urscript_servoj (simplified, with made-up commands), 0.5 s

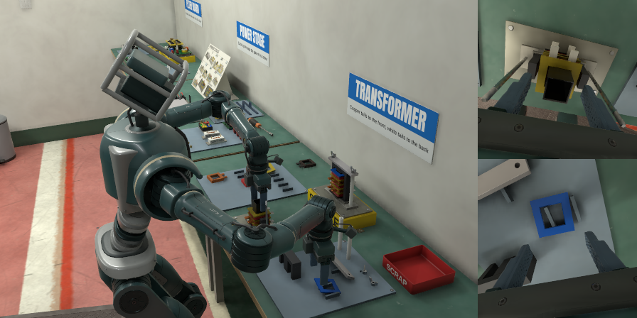R joints 75 71 -85 106 -97 82 -136, 420 -364 876, 0 0 -100, -16 -99 0, 76. L joints 96 15 -102 103 -87 79 88, 385 -4 917, 0 1 -100, 0 -100 -1, 71. Torso joints 379. Base. Camera -149 -1358 1776, 29 85 -43, 94 -34 -4
right: servoj([1.3155, 1.2471, -1.4882, 1.8441, -1.6908, 1.4373, -2.3765])
right: rq_move(79)
left: servoj([1.6729, 0.2562, -1.7718, 1.8063, -1.5186, 1.3851, 1.5344])
left: rq_move(91)
set_torso([0.379])
set_base([0.000, 0.000, 0.0000])

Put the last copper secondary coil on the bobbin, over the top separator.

right: servoj([1.3163, 1.2456, -1.4881, 1.8445, -1.6913, 1.4391, -2.3746])
left: servoj([1.8011, 0.4099, -1.6552, 1.9053, -1.3726, 1.5178, 1.4911])
set_base([0.000, 0.000, 0.0001])
